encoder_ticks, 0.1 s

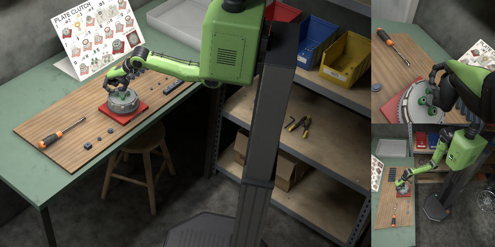R joints 2 7 98 -64 12, 504 -216 963, 0 0 -100, 98 -18 0, 0, tips 8 36 105, 28 56 108, 7 44 76, -10 41 68. Torso joints 931. Base. Camera -66 1304 2317, 13 -71 -69, -98 -21 4
2076,2131,3158,1323,2189,0,8,36,105,28,56,108,7,44,76,-10,41,68,931,0,0,2048

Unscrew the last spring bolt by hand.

2076,2131,3158,1323,2188,5,15,33,105,20,61,108,7,44,76,-10,41,67,931,0,0,2048
